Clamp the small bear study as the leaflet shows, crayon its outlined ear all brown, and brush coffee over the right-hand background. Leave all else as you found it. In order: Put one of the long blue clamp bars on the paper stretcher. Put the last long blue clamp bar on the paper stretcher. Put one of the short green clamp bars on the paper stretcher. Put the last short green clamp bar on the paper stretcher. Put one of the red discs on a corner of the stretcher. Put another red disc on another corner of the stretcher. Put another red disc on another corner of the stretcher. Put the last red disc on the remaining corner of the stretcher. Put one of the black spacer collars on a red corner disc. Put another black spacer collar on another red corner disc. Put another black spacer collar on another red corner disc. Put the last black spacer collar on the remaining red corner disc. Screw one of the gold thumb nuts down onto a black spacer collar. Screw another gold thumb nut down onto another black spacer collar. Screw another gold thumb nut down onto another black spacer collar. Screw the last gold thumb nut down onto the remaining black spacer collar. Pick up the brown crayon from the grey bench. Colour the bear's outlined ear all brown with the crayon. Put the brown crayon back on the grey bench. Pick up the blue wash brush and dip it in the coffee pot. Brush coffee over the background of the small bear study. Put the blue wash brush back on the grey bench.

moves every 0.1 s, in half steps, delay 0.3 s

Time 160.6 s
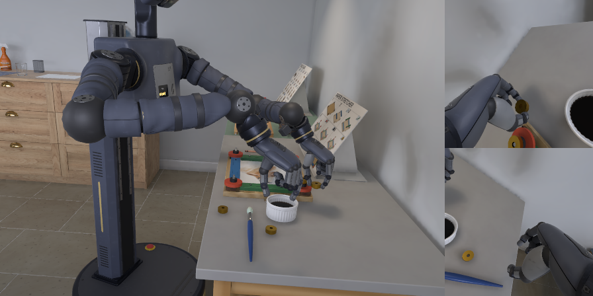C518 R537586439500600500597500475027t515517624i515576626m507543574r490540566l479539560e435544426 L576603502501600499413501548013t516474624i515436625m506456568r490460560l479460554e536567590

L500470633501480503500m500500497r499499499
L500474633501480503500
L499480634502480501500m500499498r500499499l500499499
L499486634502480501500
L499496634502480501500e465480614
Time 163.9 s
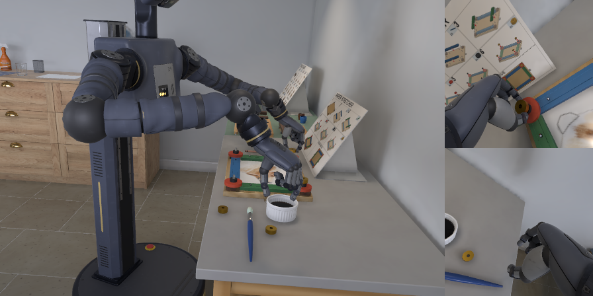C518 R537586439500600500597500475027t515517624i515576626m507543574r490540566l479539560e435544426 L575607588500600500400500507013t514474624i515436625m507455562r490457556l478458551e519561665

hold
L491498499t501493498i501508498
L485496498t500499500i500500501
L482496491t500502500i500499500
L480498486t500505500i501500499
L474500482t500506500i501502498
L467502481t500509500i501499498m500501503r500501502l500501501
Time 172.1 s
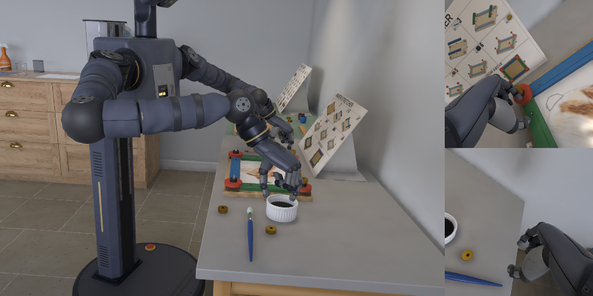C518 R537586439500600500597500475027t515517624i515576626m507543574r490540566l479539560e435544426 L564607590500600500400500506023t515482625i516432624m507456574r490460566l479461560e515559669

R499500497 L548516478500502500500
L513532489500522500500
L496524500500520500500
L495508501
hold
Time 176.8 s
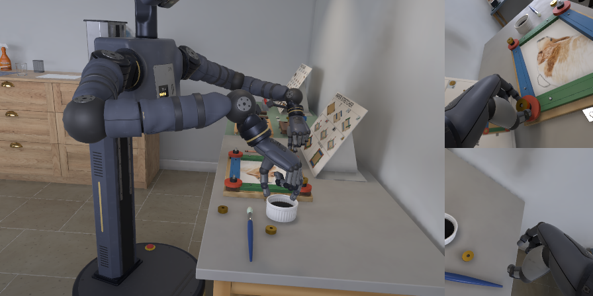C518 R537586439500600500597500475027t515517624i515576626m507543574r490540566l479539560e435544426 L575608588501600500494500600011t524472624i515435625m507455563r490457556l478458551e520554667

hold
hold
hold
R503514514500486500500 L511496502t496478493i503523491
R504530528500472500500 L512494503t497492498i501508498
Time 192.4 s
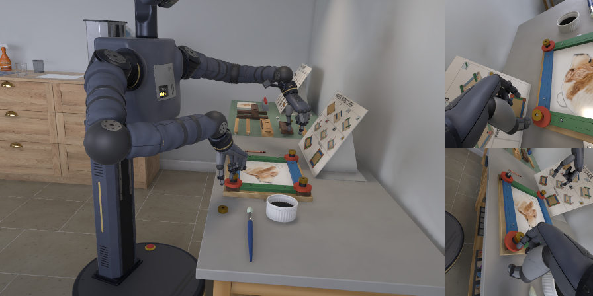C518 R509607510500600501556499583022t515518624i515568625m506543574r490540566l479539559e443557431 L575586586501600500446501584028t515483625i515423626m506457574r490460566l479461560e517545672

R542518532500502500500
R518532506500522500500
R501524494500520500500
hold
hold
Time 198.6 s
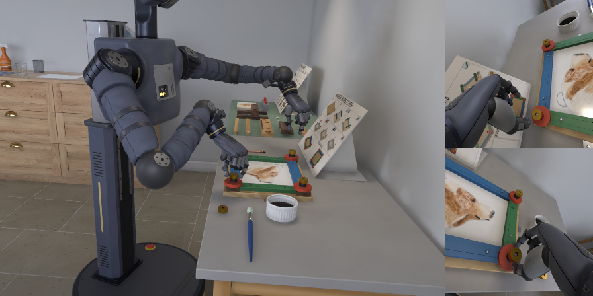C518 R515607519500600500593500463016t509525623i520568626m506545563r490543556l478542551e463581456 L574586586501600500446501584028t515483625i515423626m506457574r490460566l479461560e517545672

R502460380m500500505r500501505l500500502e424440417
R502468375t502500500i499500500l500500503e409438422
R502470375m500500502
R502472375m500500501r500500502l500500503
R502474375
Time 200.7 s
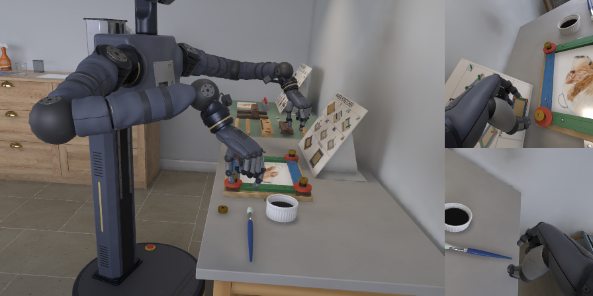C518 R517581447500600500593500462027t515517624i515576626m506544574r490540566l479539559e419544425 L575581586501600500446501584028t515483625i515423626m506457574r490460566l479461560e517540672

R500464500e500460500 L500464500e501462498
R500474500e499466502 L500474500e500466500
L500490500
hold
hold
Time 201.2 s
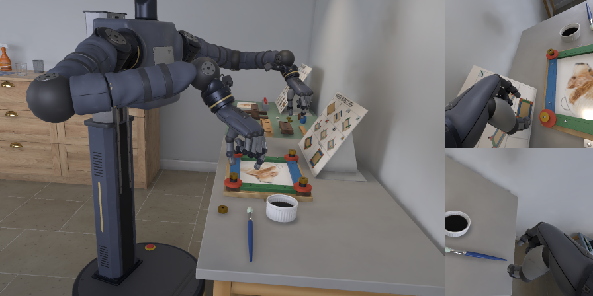C518 R516570447500600500593500463027t515517624i515576626m506544574r490540566l479539559e419533425 L574570586501600500446501584028t515483625i515423626m506457574r490460566l479461560e517529673

hold
hold
B500500498
B500500490
B500500478
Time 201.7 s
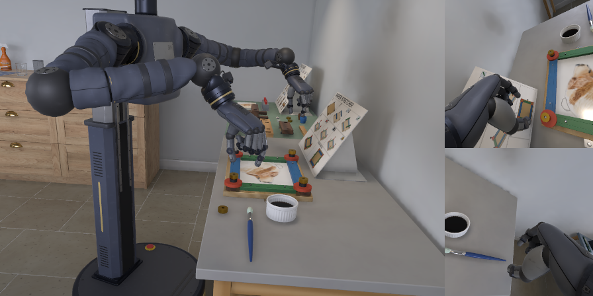C518 R517569447500600500593500463027t515517624i515576626m506544574r490540566l479539559e419531425 L574569586501600500446501584028t515483625i515423626m506457574r490460566l479461560e517527673

R499500497 L499500497 B500500465
R498500496 B500500453
R497500498500502500500 B500500443
R497500498 L499498497 B500500435
B500500429
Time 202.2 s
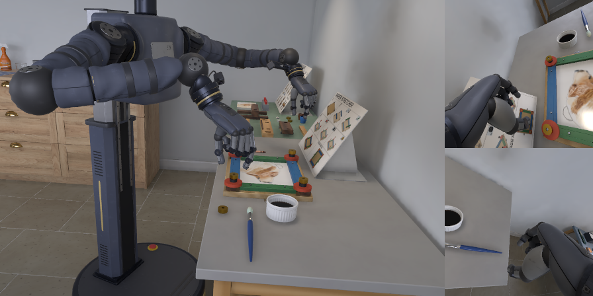C518 R507569441500600500590500456027t515517624i515576626m506544574r490540566l479539559e411531426 L576569575501600499452501588028t515483625i515423626m506457574r490460566l479461560e523527667

B500500425
L498500499 B500500424
B500500424
R499500502 B500500427
B500500432
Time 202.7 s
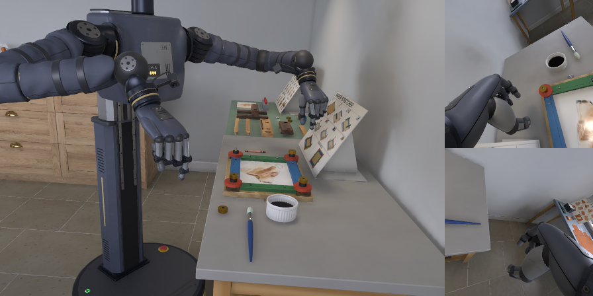C518 R472569424500600500575500433027t515517624i515576626m506544574r490540566l479539559e377531434 L573569536501600499477501597028t515483625i515423626m506457574r490460566l479461560e545527640

B500500439
B500500448
B500500459
R502498501 B500500472
L503500502 B500500484
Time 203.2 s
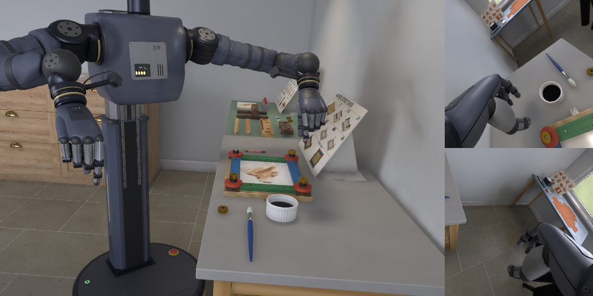C518 R435569417500600500555500417027t515517624i515576626m506544574r490540566l479539559e345530452 L561569500501600499502501600028t515483625i515423626m506457574r490460566l479461560e561527606

R504498500 L504500505 B498500495
R504500500 B490500500
B477500502
B465500501
B455500500
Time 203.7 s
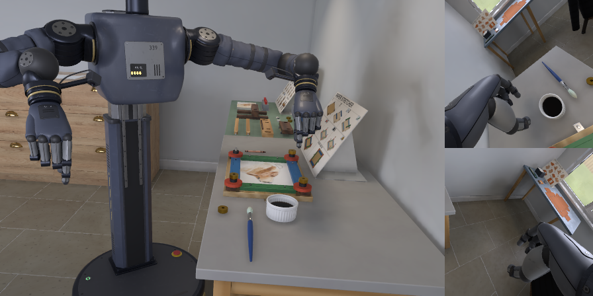C518 R424569417500600500549500413027t515517624i515576626m506544574r490540566l479539559e335531460 L556569491501600499509501600028t515483625i515423626m506457574r490460566l479461560e564527594

L497494505500498500500 B446500500
L499498502 B440500500
L499500502500500500500 B437500500
B436500500
B438500500
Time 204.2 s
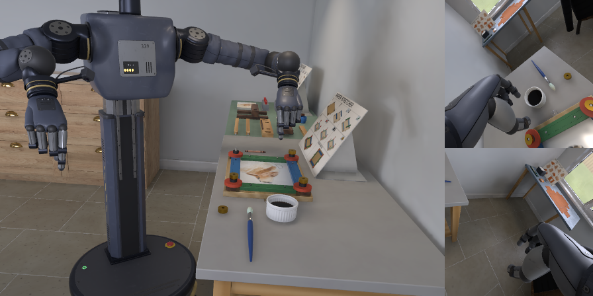C518 R413569437500600500549500413027t515517624i515576626m506544574r490540566l479539559e325531477 L545569511500600500508500600028t515483625i515423626m506457574r490460566l479461560e554527612

B442500500
B449500500
B459500500
B471500500
L503502495 B483500500
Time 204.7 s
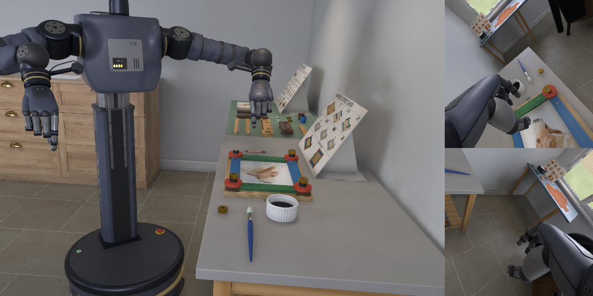C518 R397569466500600500549500413027t515517624i515576626m506544574r490540566l479539559e309531506 L528569540501600499509501600028t515483625i515423626m506457574r490460566l479461560e538527641

B494500501
B500500506
B501500514
B500500523
R502496504500498500500 B500500531
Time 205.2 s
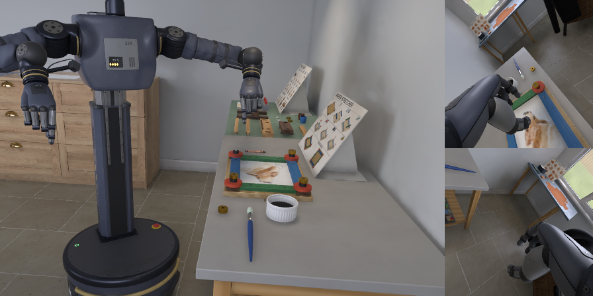C518 R392569476500600500549500413027t515517624i515576626m506544574r490540566l479539559e302531518 L523569550501600499509501600028t515483625i515423626m506457574r490460566l479461560e531527653

B500500539
L502500501 B500500546
L502502501 B500500553
L501500503 B500500559
B500500565
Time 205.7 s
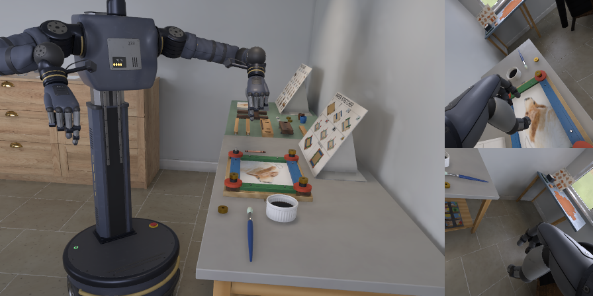C518 R408569476500600500559500419027t515517624i515576626m506544574r490540566l479539559e312531510 L530569564501600500498500600028t515483625i515423626m506457574r490460566l479461560e527527665

R501500503 B500500569
R502500501 B500500574
B500500577
L499500502 B500500580
B500500582
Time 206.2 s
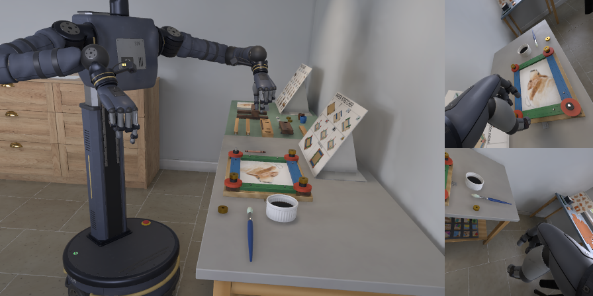C518 R443569484500600500577500436027t515517624i515576626m506544574r490540566l479539559e340531494 L540569598501600500474500597028t515483625i515423626m506457574r490460566l479461560e514527695

B500500583
B500500584
L500500500 B500500583
B500500582
B500500579
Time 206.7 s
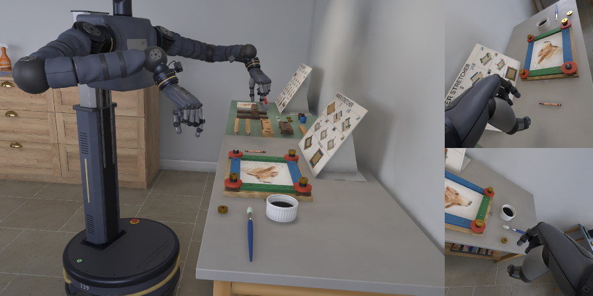C518 R482569505499600500592501462027t515517624i515576626m506544574r490540566l479539559e381531484 L541569644501600500446500584028t515483625i515423626m506457574r490460566l479461560e487527728

B500500576
B500500572
B500500568
B500500563
B500500556
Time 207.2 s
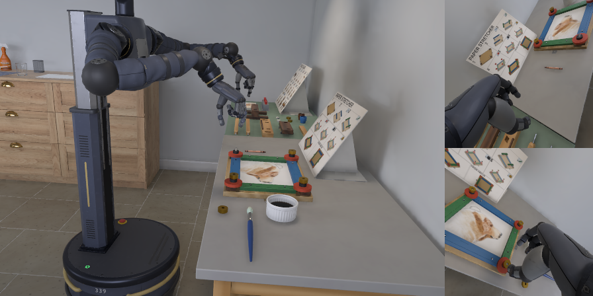C518 R513569537499600500600501491027t515517624i515576626m506544574r490540566l479539559e423531487 L528569687501600500424500565028t515483625i515423626m506457574r490460566l479461560e452527751

B500500549
L501500498 B500500543
R499500497 B500500536
L501500498 B500500527
L501498498 B500500519
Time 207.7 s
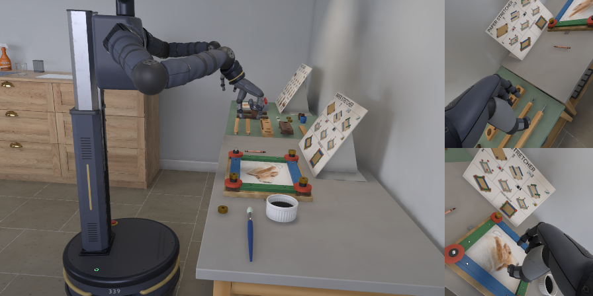C518 R529569564499600500599501512027t515517624i515576626m506544574r490540566l479539559e453531497 L512569714501600500412501547028t515483625i515423626m506457574r490460566l479461560e421527761

R499500497 B500500511
R498500496 L502500497
hold
hold
hold
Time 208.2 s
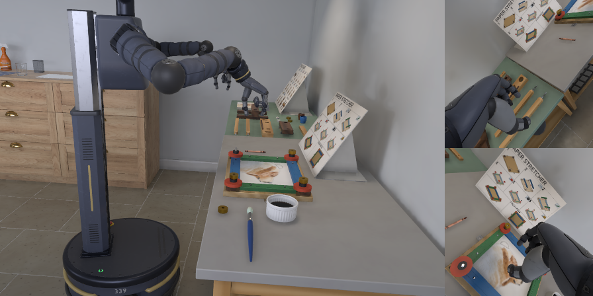C518 R533569575500600500598501520027t515517624i515576626m506544574r490540566l479539559e464531503 L504569723501600500408501540028t515483625i515423626m506457574r490460566l479461560e409527763

R488514465500484500500
R477532426500468500500
R467542399500458500500
R463546390502454501500
R467544394502456501500
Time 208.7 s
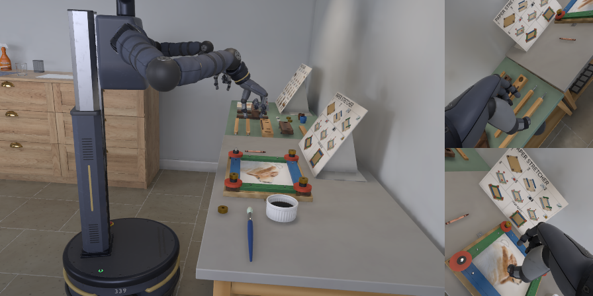C518 R532571570499600499596501528027t515517624i515576626m506544574r490540566l479539559e461529501 L505569723500600500408500540028t515483625i515423626m506457574r490460566l479460560e409527762

R473540405501462498500
R475538413501464498500
R473540412500462500500
R473540409500462500500
R470542403500460500500
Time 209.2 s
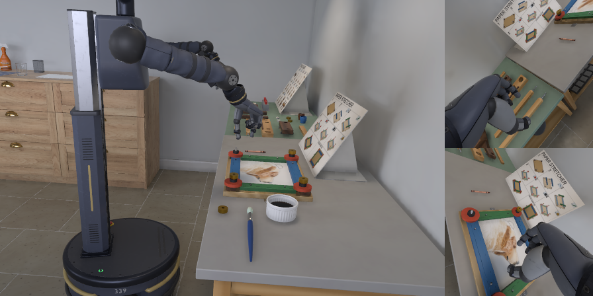C518 R524582545499600500580501559028t515517624i515576626m506544574r490540566l479539559e440510491 L505569722501600500408500540028t515483625i515423626m506457574r490460566l479461560e409527762

R468546397500456500500
R466552393501452498500
R465556391501450498500
R466558389500450500500
R467560392499452502500
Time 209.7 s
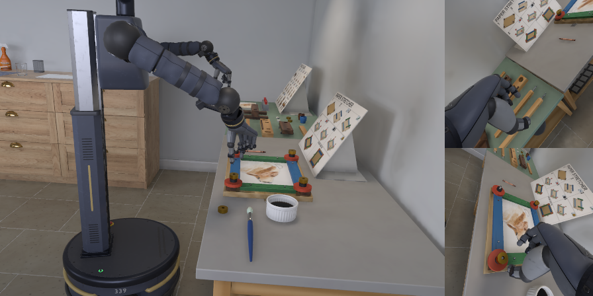C518 R516593519499600500554501584028t515517624i515576626m506544574r490540566l479539559e437507490 L505569722501600500408500540028t515483625i515423626m506457574r490460566l479461560e409527762

R472560411497460501500
R479554434497470501500 L499500502
R489536461497482501500
R497514486
hold
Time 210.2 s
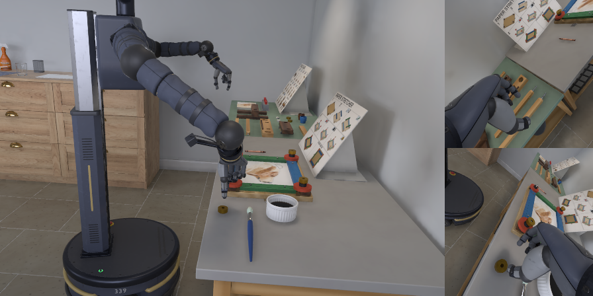C518 R507608491500600501515499599028t515517624i515576626m506544574r490540566l479539559e446521493 L505569722501600500408500540028t515483625i515423626m506457574r490460566l479461560e409527762

hold
R500516500
R500534500
R502540501
R500534500
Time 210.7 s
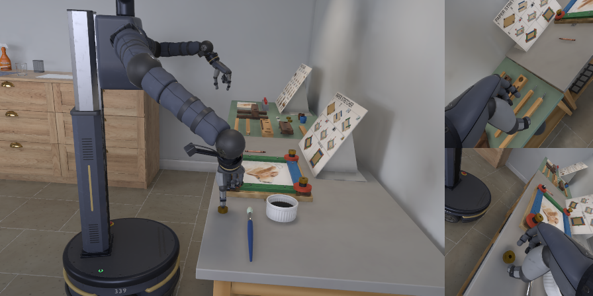C518 R506613486500600500507500600028t515517624i515576626m506544574r490540566l479539559e450527495 L504569723501600500408500540028t515483625i515423626m506457574r490460566l479461560e409527762

R499520502
hold
R500500500
hold
Rt500504500i499495500
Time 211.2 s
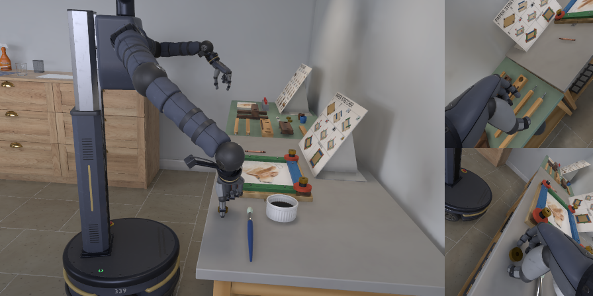C518 R506621486500600500507500600027t515517624i515576626m506544574r490540566l479539559e453533498 L504569723501600500408500540028t515483625i515423626m506457574r490460566l479461560e409527762

Rt500505500
Rt500505500i500493500
Rt500505500i500493500
Rt500504500i500493500
Rt500504500i500492500
Rt500505500i501492500 L501500498
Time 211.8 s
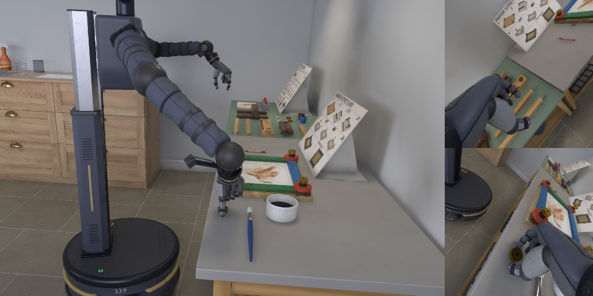C518 R506621486500600500507500600020t515522624i515571626m506544574r490540566l479539559e453533498 L504569723501600500408500540028t515483625i515423626m506457574r490460566l479461560e409527762

R499502497t500502500i501496499
Rt500505499i501492498
Rt501511497i502487496m500500497r500500497l500500498
R499496502t501515496i502483495
R500466512500502500500m500500497r500500497l501500497
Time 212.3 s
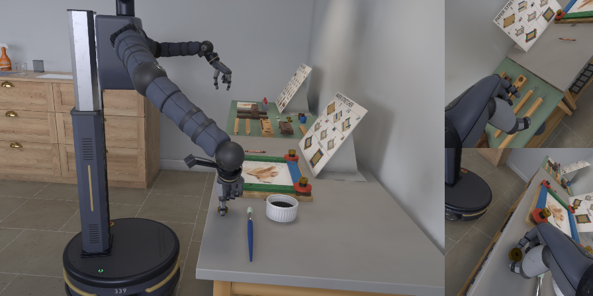C518 R506621486500600500507500600014t515525625i515565626m506544574r490540566l479539559e453533498 L505569722501600500408500540028t515483625i515423626m506457574r490460566l479461560e409527762

R504434528500506500500t502516496i503483495m500500497r500500497
R508420556500512500500i503484495m500500497l501501498
R511424588500518500500m500500497r500500497l500500498 L498500503
R514434606501522498500
R515446611503524499500m500500497r500501497l500500498
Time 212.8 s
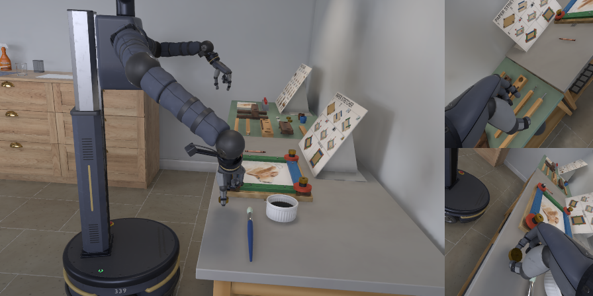C518 R507612490500600499510501600013t515526625i515563626m506544570r490540562l479539556e449526494 L505569722501600500408500540028t515483625i515423626m506457574r490460566l479461560e409527762

R516456614503524499500
R516462617502526501500
R514468620502526501500m500500497r500501498l500501498
R514472620501526498500
R516478621501526498500
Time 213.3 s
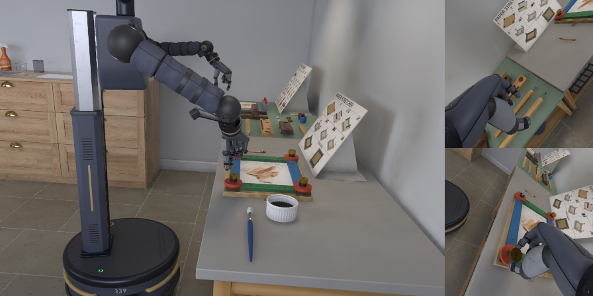C518 R510597519500600499530501595013t515526625i516563626m506544566r490541558l479540553e439510491 L505569722501600500408500540028t515483625i515423626m506457574r490460566l479461560e409527762

R516482621503526499500m500501499r499501499l500501499 L501500498
R515488623502526501500 L500500500
R514494620500528500500 L500500500
R516500621501528498500e557562522
R516508621501526498500e568570534
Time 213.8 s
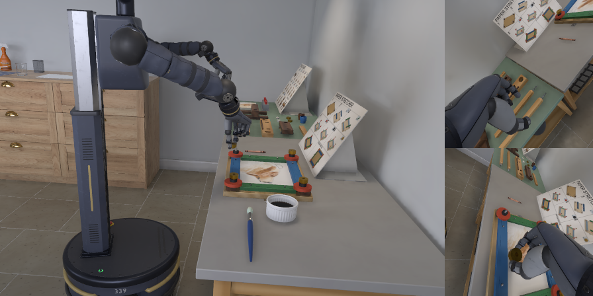C518 R514591551500600500552500586013t515526625i516563626m507545563r490542556l478541551e441511491 L505569722501600500408500540028t515483625i515423626m506457574r490460566l479461560e409527762

R518524618500526500500e573584546
R515544604500524500500 L500500500
R511554572501518498500
R504556537500510500500t503516496r500501500
R500536512500504500500
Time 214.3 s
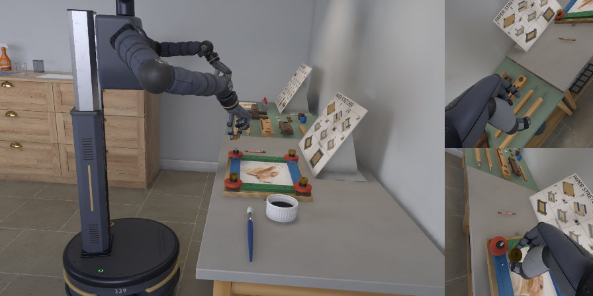C518 R518594584499600500571500571013t515526625i516563626m507545563r490542556l478542551e457530499 L505569722501600500408500540028t515483625i515423626m506457574r490460566l479461560e409527762

R499514502
hold
hold
R504502498
R504504498
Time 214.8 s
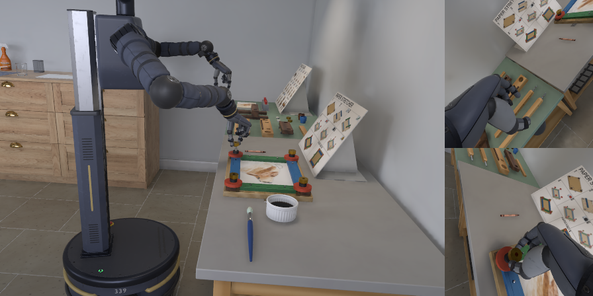C518 R519603592500600500575500566013t516526625i516563626m507545563r490543556l478542551e462542506 L505569722501600500408500540028t515483625i515423626m506457574r490460566l479461560e409527762

R503508499
R501512498
R500514500
R500514500
hold
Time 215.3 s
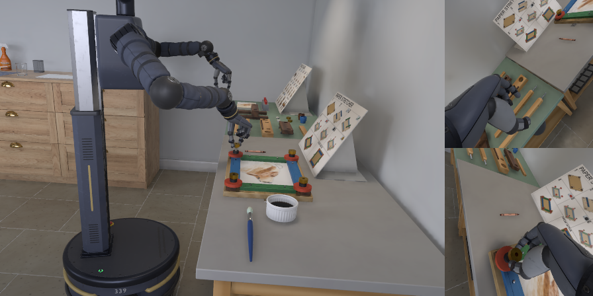C518 R520605591500600500575500566013t516526625i516563626m507545563r490543556l478542551e463542506 L505569722501600500408500540028t515483625i515423626m506457574r490460566l479461560e409527762

R500502500
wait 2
R493500496t501508498i500492498
R487500490t500499500i500499500
R490500482t500498500i500501500
R492500474t500495500i501500499
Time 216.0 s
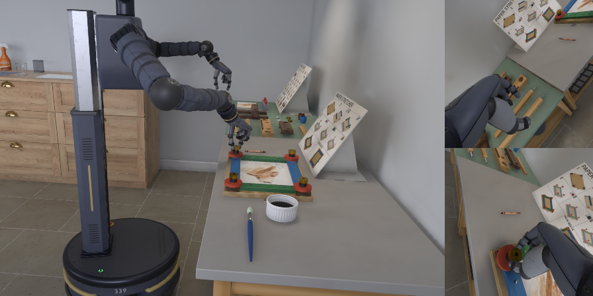C518 R520607591500600500575500566013t516526625i516563626m507545563r490543556l478542551e462543507 L504569722501600500408500540028t515483625i515423626m506457574r490460566l479461560e409527762

R493502465t500494500i500498499
R490502462t500492500i501502498m500499503r500499502l500499501
R482502468i501501498m500499507r500500504l501497503
R472502481t499497500i501500498m500498507r500499504l501498505
R466500498i501497499m500499507
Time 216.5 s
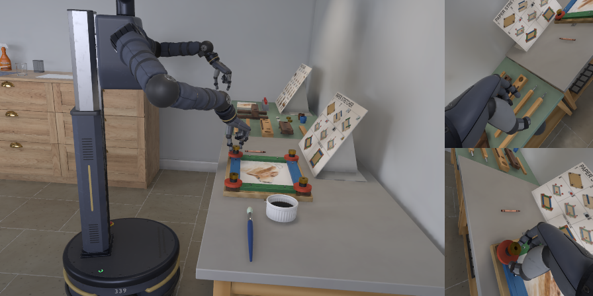C518 R518607587500600500575499566022t516523624i515575627m507545563r490543556l478542551e460540504 L505569723501600500408500540028t515483625i515423626m506457574r490460566l479461560e409527762

R464500513500500500500i501494499m500500505r500497504l500500502
R468500530t500501500i503493500r500498505l500500502
R472500544i503494500
R488502547i502503501l501500502 L496502507
R509504536i501507502m500500501r500500501
